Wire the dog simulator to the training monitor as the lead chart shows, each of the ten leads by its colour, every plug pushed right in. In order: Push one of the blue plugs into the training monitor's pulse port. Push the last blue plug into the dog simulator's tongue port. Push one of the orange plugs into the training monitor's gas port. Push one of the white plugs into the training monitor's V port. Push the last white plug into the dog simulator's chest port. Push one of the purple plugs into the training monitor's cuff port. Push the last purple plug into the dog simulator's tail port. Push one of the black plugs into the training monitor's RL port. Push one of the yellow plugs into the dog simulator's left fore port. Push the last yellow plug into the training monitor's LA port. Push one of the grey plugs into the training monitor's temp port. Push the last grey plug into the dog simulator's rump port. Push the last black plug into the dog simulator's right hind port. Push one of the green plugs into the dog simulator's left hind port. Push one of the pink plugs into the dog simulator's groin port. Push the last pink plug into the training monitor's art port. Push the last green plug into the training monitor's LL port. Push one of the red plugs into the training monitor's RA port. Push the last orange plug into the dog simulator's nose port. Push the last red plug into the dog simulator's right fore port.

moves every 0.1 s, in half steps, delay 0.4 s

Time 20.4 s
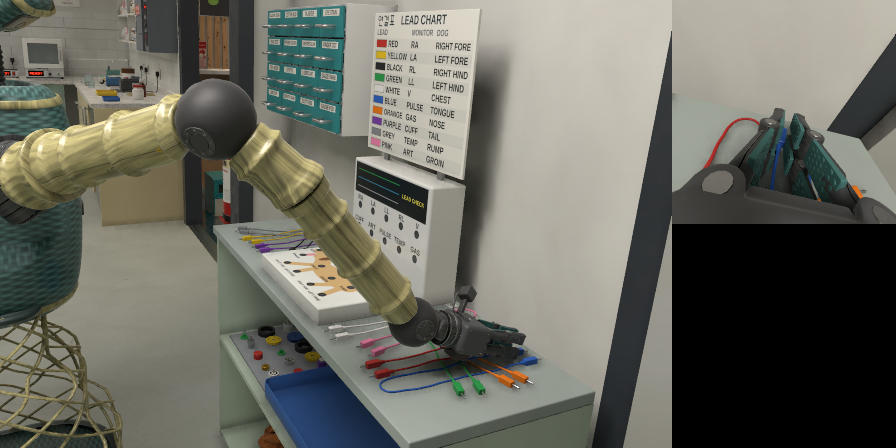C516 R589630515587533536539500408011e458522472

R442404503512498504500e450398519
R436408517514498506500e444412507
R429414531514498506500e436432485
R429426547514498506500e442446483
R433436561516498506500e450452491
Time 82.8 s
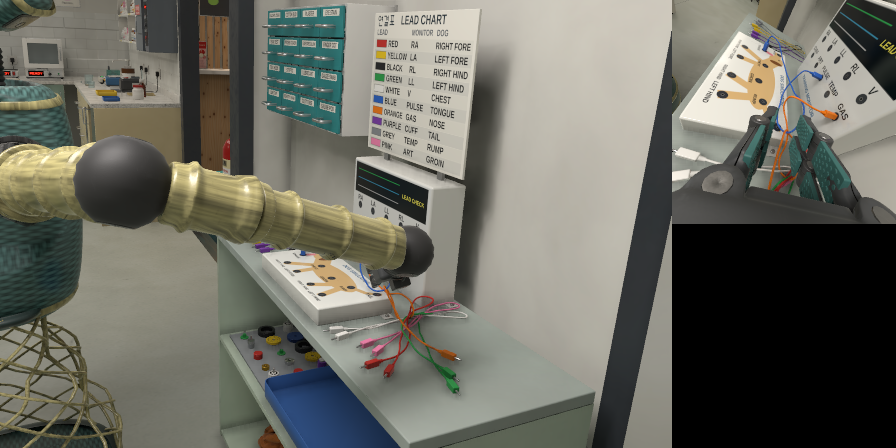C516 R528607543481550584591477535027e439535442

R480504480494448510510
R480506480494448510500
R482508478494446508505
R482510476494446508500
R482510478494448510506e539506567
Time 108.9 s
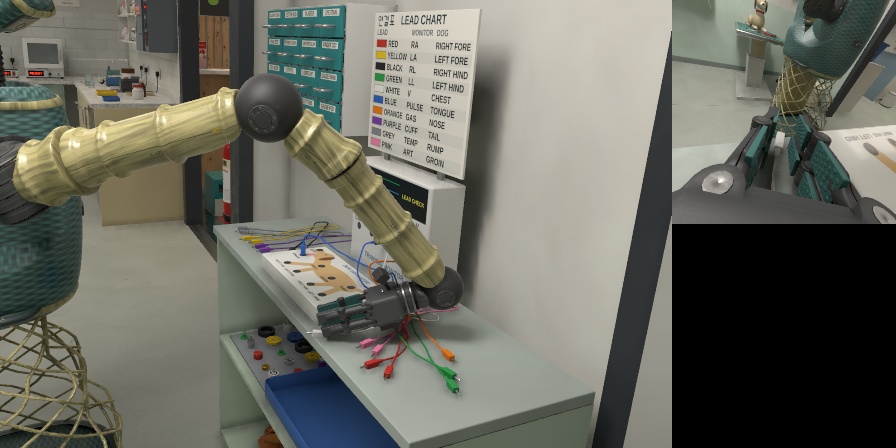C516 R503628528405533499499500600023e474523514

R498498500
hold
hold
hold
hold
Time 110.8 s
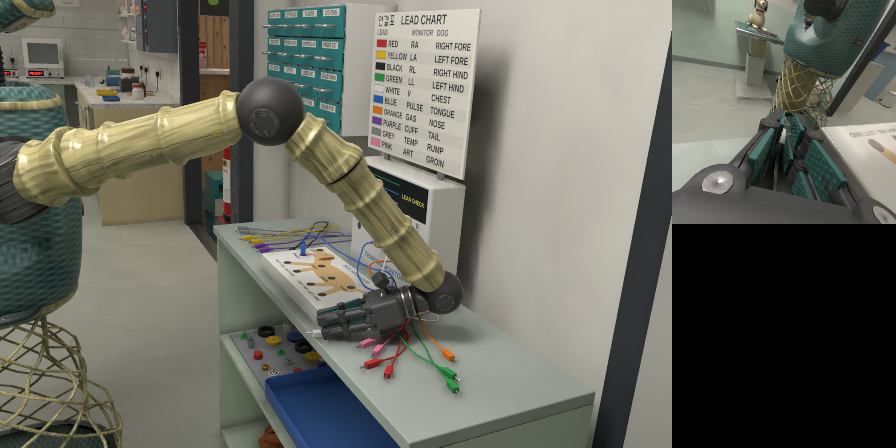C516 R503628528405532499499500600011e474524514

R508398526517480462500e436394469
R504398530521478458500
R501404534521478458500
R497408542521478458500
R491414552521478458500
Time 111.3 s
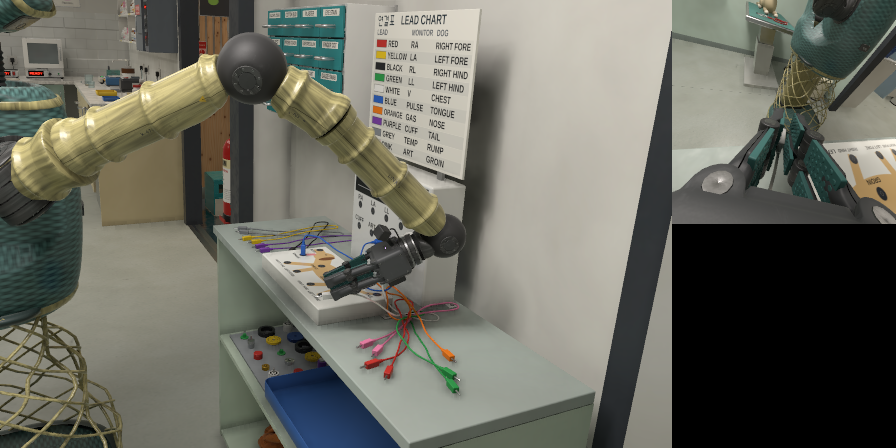C516 R506607532413549494490493599011e466507512

R483426564521478458500e423428467
R475442574521478458500e429440467
R469460582523478460500
R465476587523478460500
R471496592523480458500
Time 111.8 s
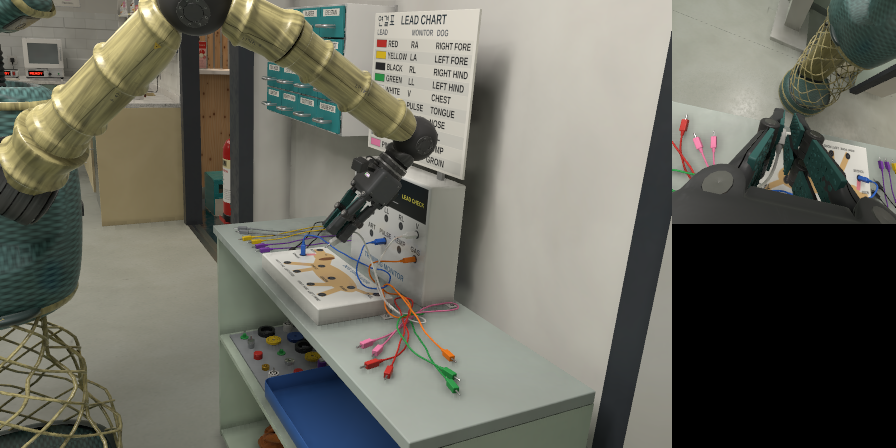C516 R505582544442581491463484592011e446480503

R483514592525478458500e470484482
R499540582525478460500
R509562574525478460500
R497566574527476460500
R477562576525478460500
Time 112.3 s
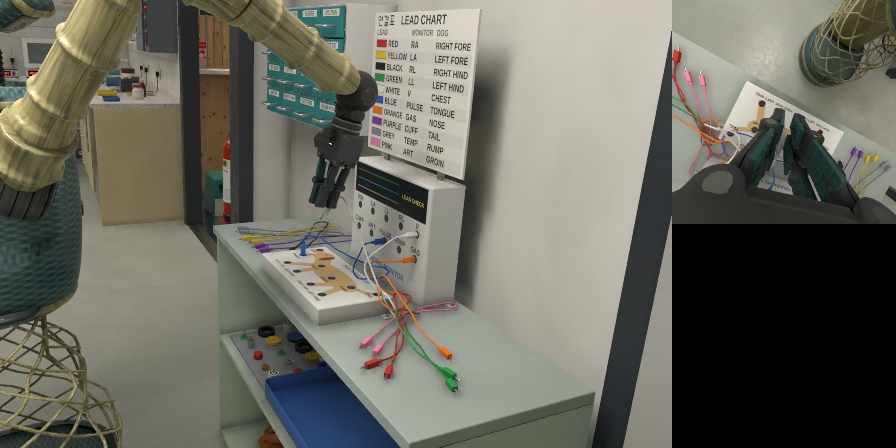C516 R497576571482598503436487576011e427466497

R473568568520482468500
R479580556514488478500e523500554
R493580534508494490500e531510554
R502568514e533514545
R502550504e527514532
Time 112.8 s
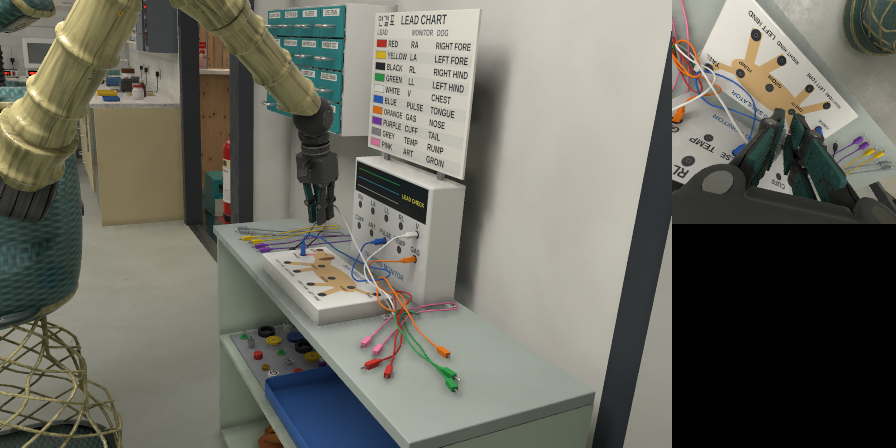C516 R495591589513597522420497560011e427465499

R502536500e518510524
R500526500e512506516
R500516500e506504512
Re502502506
hold
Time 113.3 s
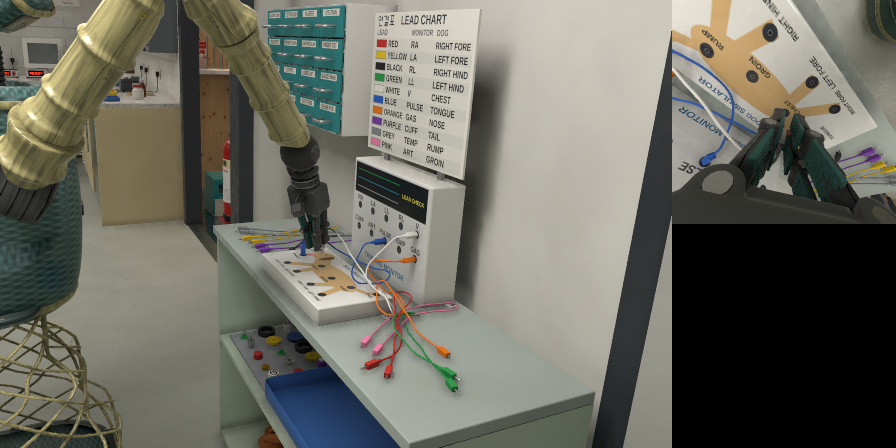C516 R494609596518595527418499557011e434467512

hold
hold
hold
hold
hold
R500502500
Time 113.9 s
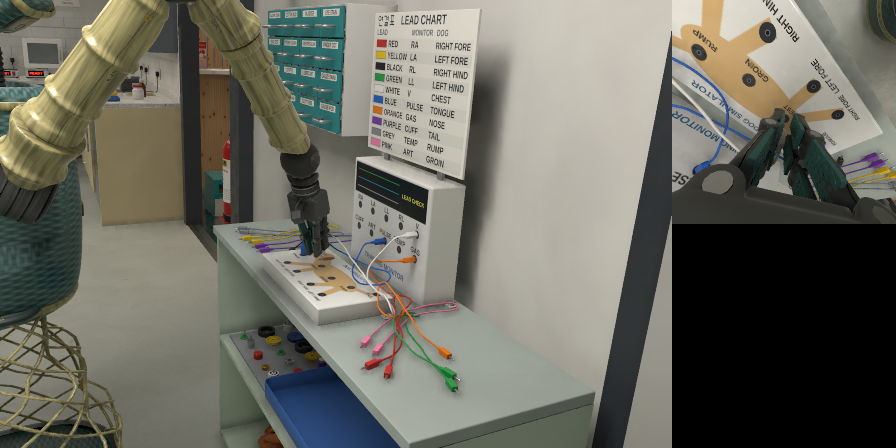C516 R494612596518595527418499557011e436468515

R498506502500500498500
R498510502
R498510502
R500508500
R500506500500500498500
R500504502
R500504502
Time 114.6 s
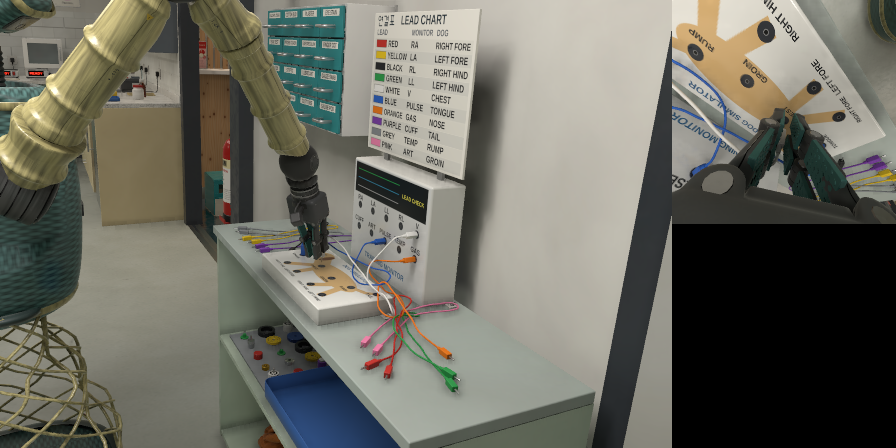C516 R494613596519594527418500557011e436468517

R500504500
R500506498
R500506500
R500504502
R500506500
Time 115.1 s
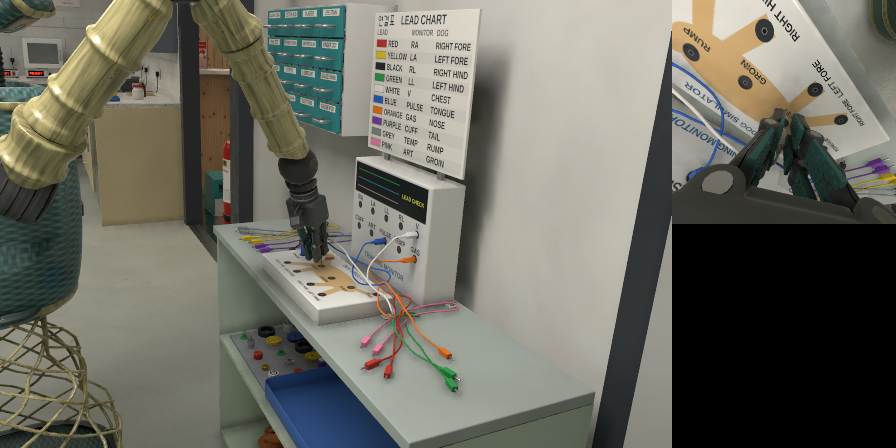C516 R494615596519594527418501557011e437468519

R500508500
hold
R500504500498500500500
hold
hold
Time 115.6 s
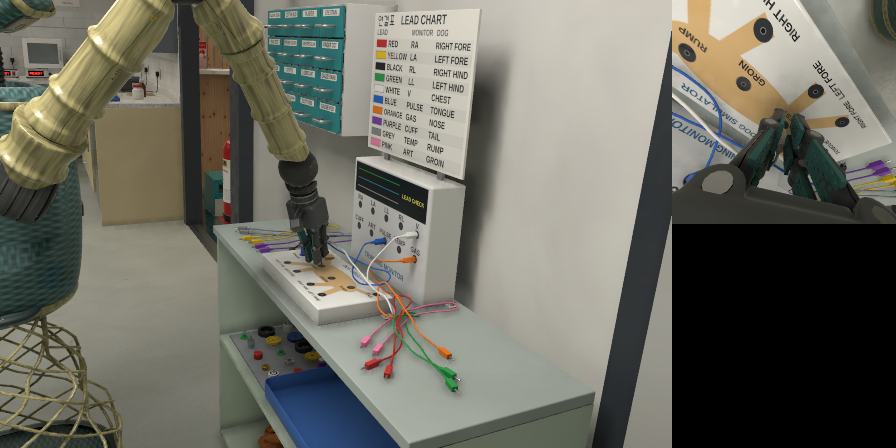C516 R494617596519594528418500557011e437468520

R500506498
R500510498
R500514500
R500516500
R500516500
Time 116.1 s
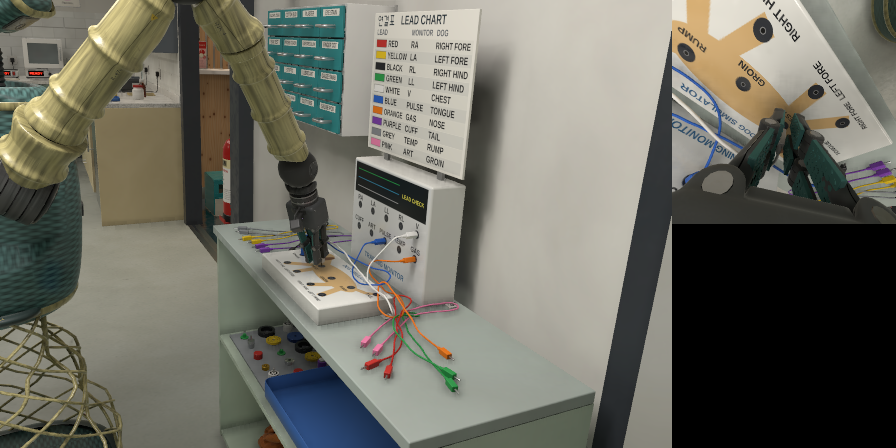C516 R494617596520594528417501556011e437469520

R500520500
R500520500
hold
R500500500498500502500
hold
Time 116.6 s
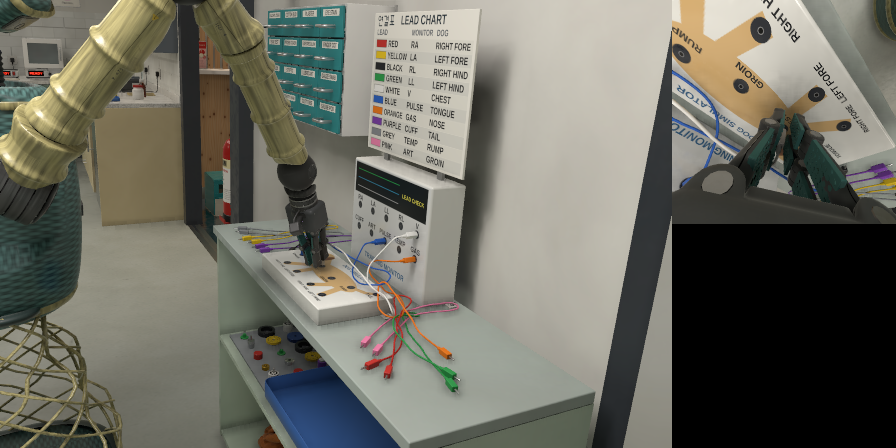C516 R494619596520594528418501557011e438469522

hold
hold
hold
hold
hold
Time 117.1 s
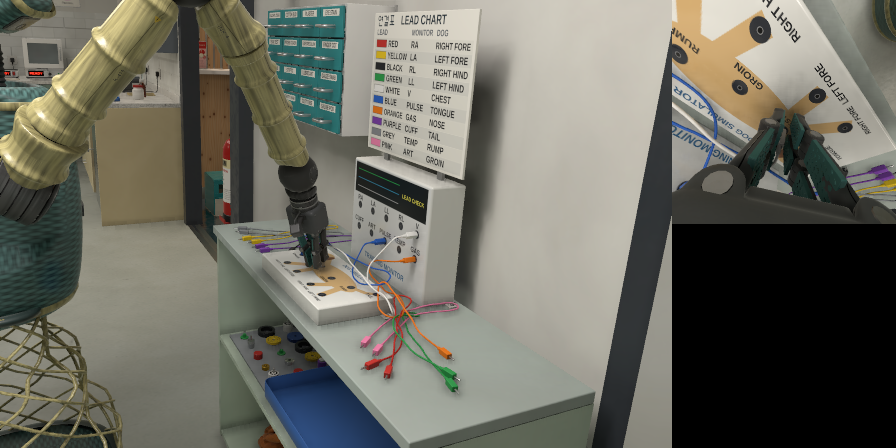C516 R494619596519594528417500556011e438469522

R500502500498500502516
hold
hold
hold
R498496500
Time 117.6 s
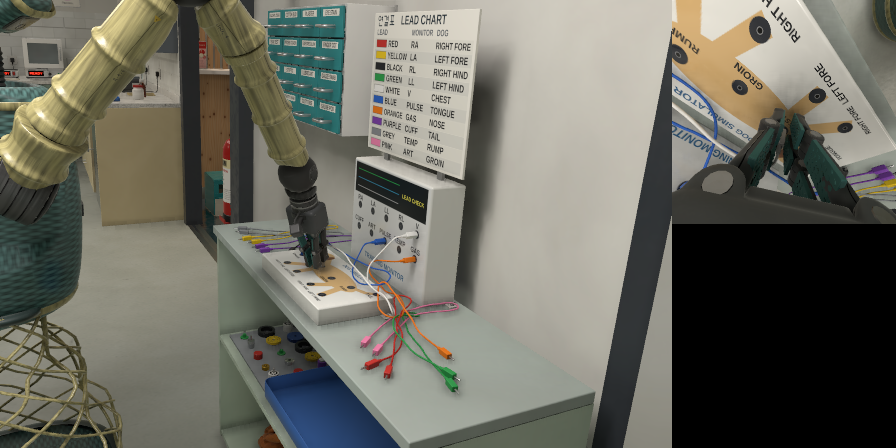C516 R494619596519594528418500557011e439469522

R498490500
R500486500
R500490500
hold
hold
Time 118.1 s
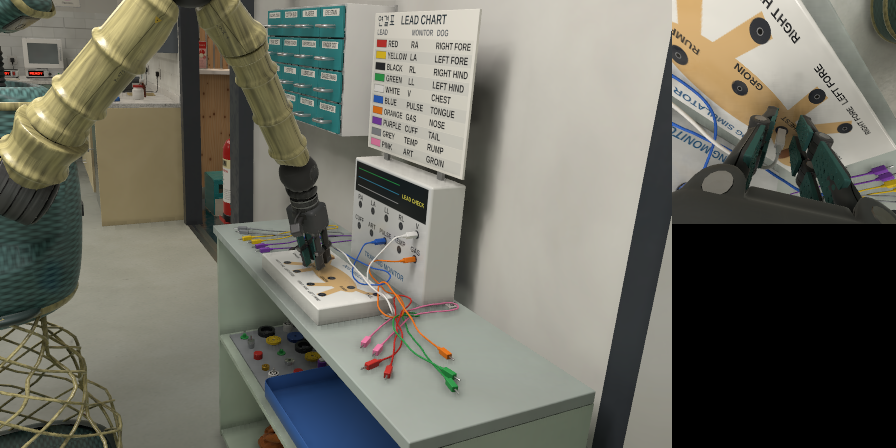C516 R494619596519594527418500557027e438469521

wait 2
R498478498
R496454494
R490430490
R486412492
R474406502498502502500
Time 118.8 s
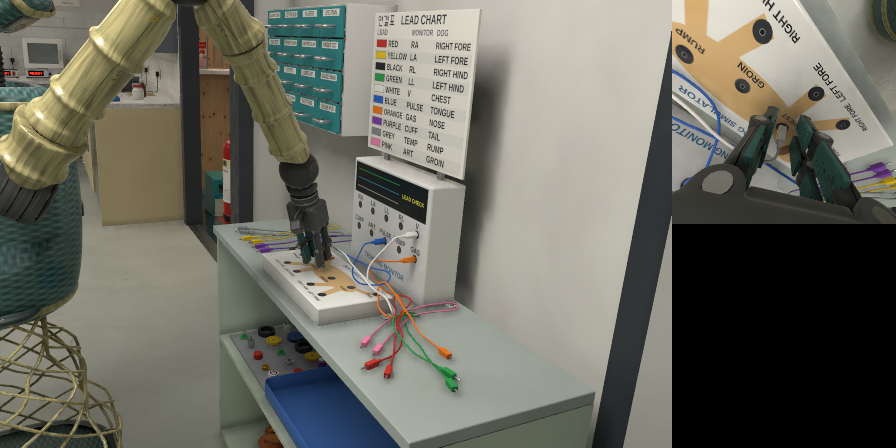C516 R494617596519594527418500557027e438469520

R456414515494502506500e448470473
R439446537484508518500e474478520
R427480555475514532500e503486570
R429502563469516537500e522496594
R429510565467516539500e532508603
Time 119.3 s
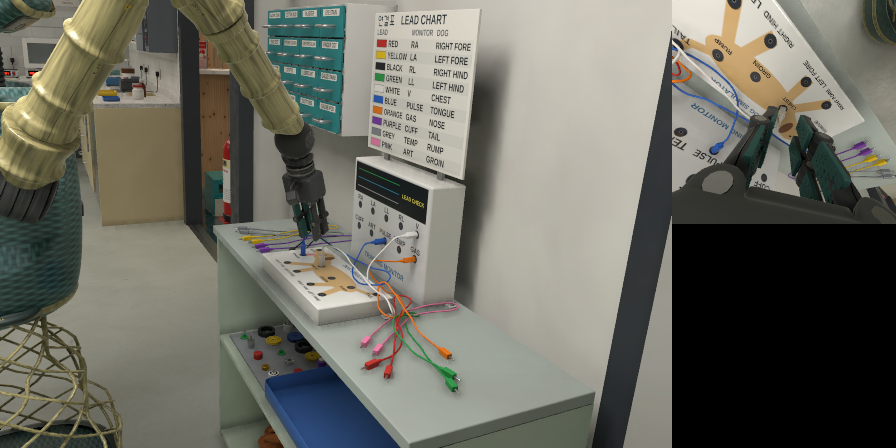C516 R489596595518595526418500557027e424461507

R429514561469516540500e536520605
R431518561471516542500
R433526559471516542500
R433534557469514542500
R435544551469514542500
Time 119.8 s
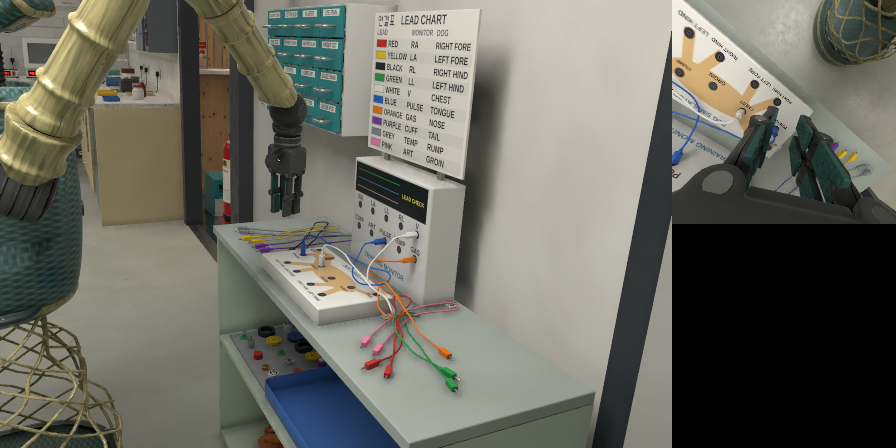C516 R472591608495600504426494567027e426459525

R439552547469516542503
R451560545469516540500
R461562553471514542513
R481552570471514542500e565616593
R503540584469514542511
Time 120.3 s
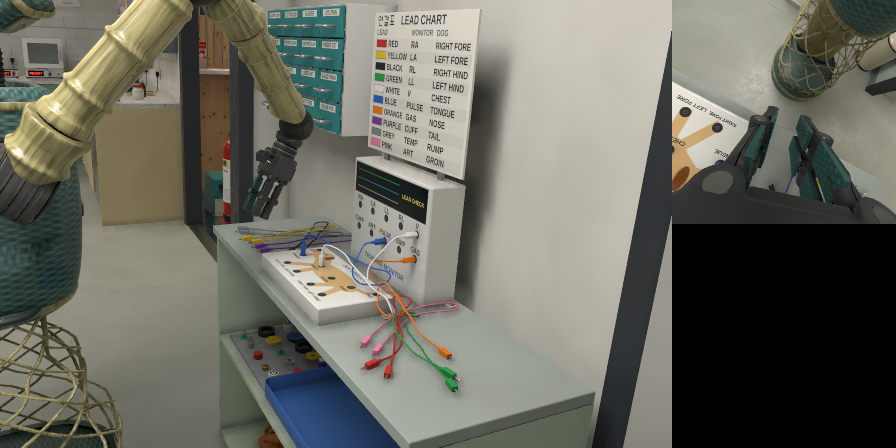C516 R452600624454586478442490581027e440473559

R521530592471514542500
R531524594473514540503
R537524583480510528500
R535528567488506516500
R527530542494502508500
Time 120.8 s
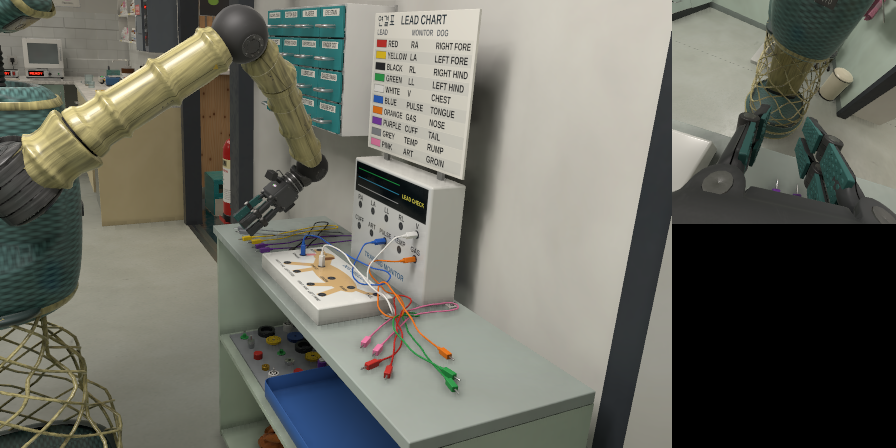C516 R448613642423553465457495590051e455505585

R520532518
R510524506
R502514502
R498508500
hold
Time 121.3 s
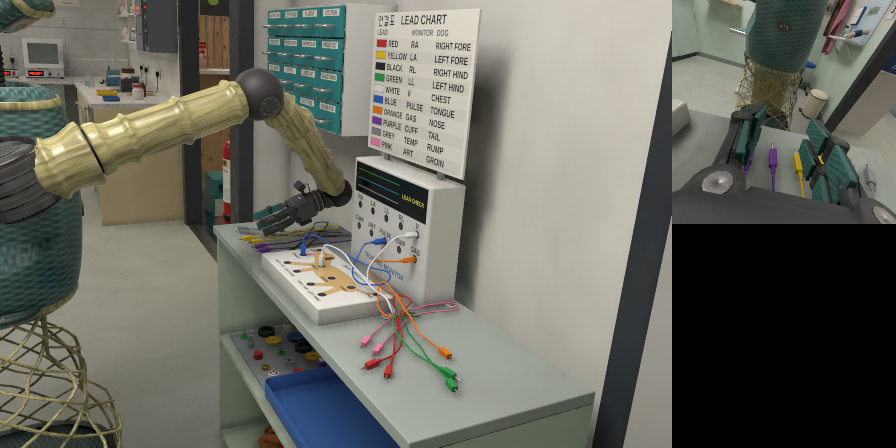C516 R457620660413533464462500593054e459529599

hold
hold
hold
R498502500500494500469
R496504498500484502500
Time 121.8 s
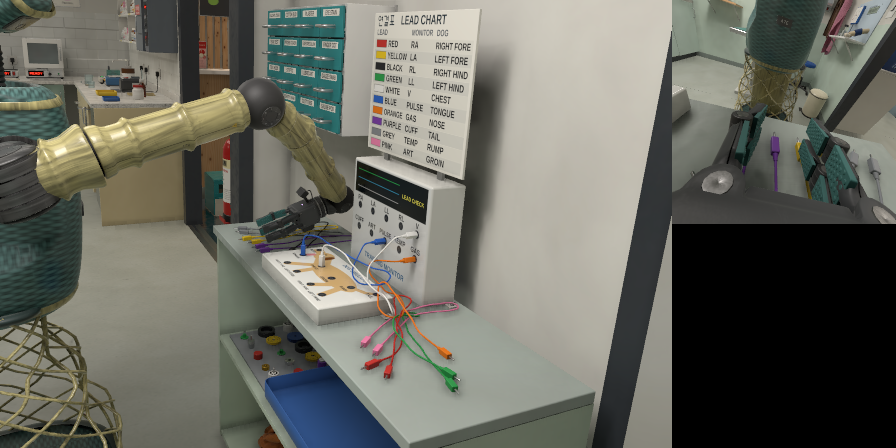C516 R458623660413533464462500593054e459530600

R494506498500476502500
R494506498500472500500
R494508498500478500500
R496510500
R500512500
R500512498
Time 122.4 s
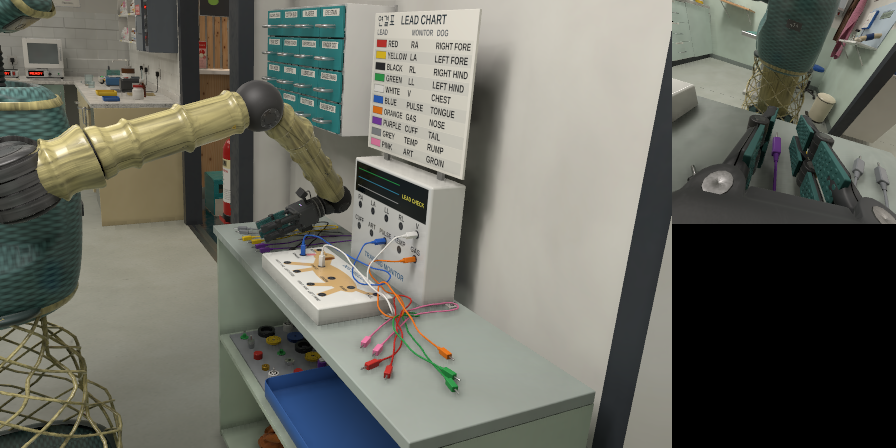C516 R457624660417532455453500588022e457532603

R498510500
R500510500500498500500
R500510500
R500510500
R500510500
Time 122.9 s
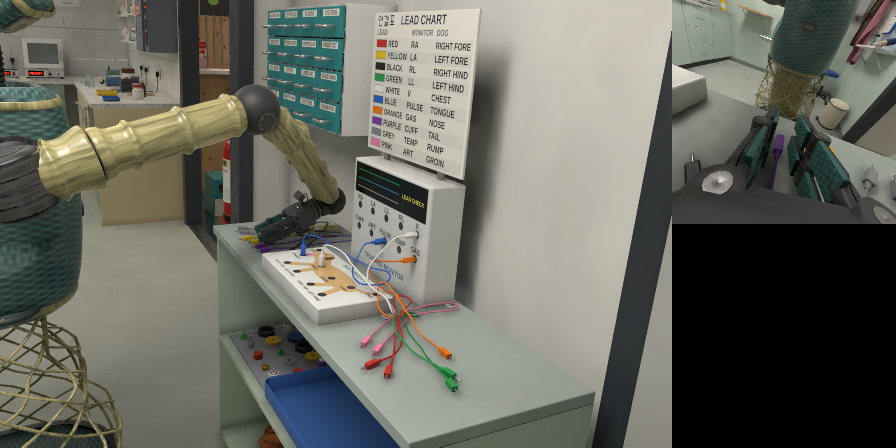C516 R457627660421532448445500583023e456535607

R500512500
R500500500
hold
hold
hold
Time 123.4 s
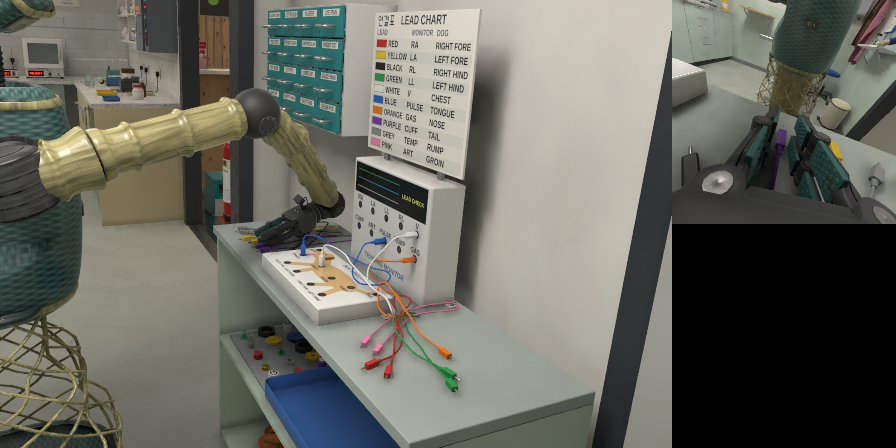C516 R457629660422532447444500583023e456537608

hold
hold
R498500500500500500490
R498500500500500500490
R498500500500500500480
hold
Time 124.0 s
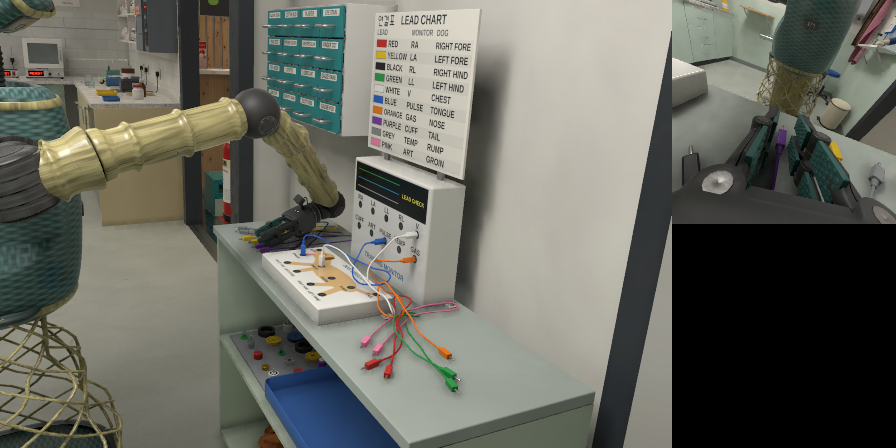C516 R457629660422532447444500583023e456537608

hold
hold
hold
hold
R494482496
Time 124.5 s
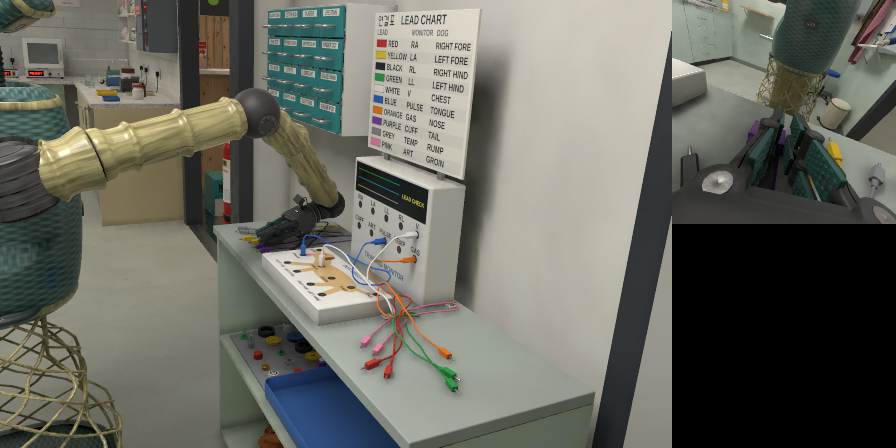C516 R456630660422532447444500583011e456537608

R486462492500498498500
R480448486500484494500
R476446480500468492500
R478454476498458492500
R484466472498452492500
R494472470498450492500
R502472472498450492500e464456515
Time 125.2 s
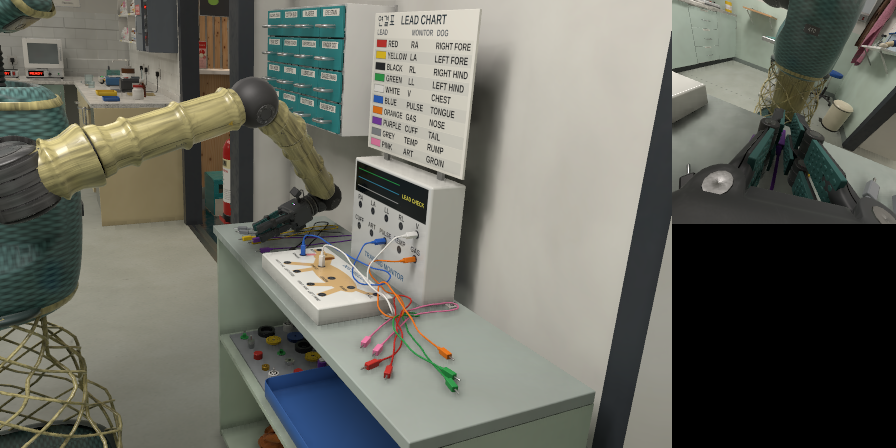C516 R453621657427534441437501578011e452525608

R510470476498450494500e468460510
R516470480498448496500
R520470482496448498500
R522470484496448498500
R524470486496448500500
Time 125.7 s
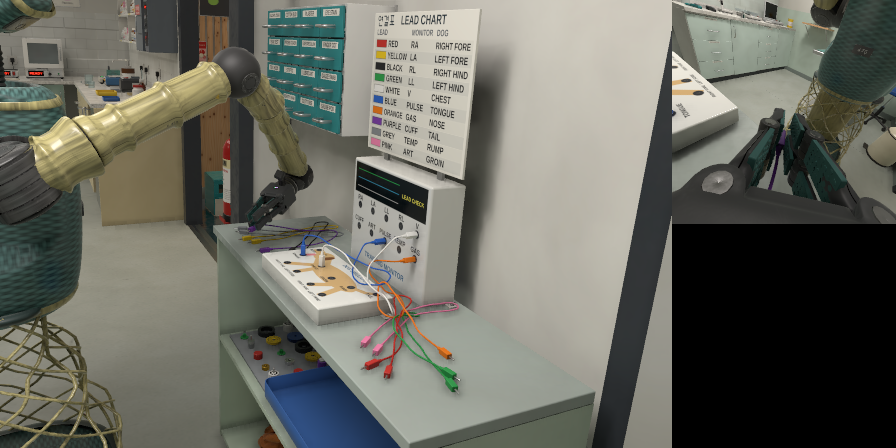C516 R451612649462538415410507543011e441511612

R524470486494450500500e474460496
R526472486494450500500e478460490
R528472486494448502500e476458486
R526472486494450504500e476456482
R528472486492450504500e478456478
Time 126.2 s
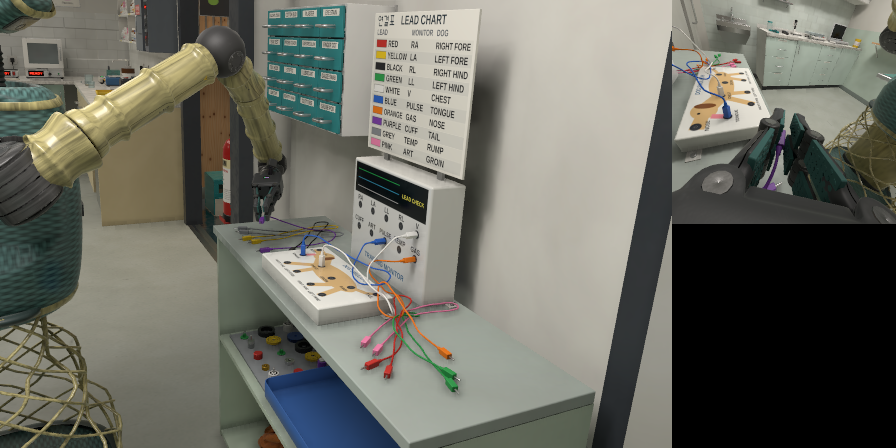C516 R457604644507535407400509496011e433500613

R530476486492450504500e482456476
R530478484492450504500e484458472
R532482485490452504500e487460468
R534486483490452504500e491462464
R538490483490452504500e495462460
